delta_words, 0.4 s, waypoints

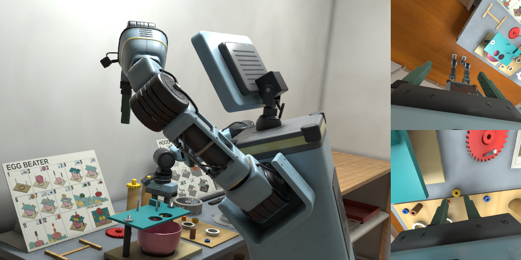R -74 647 1993, 0 100 0, -87 0 49, 37. L -139 211 1436, 0 100 0, 26 0 97, 110. Base. Camera 1544, 1 16 99, 100 -9 0

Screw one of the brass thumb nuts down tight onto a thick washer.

R right 1 down 59 away 3 cw 6 L left 1 down 1 tipaway 0 B500500500
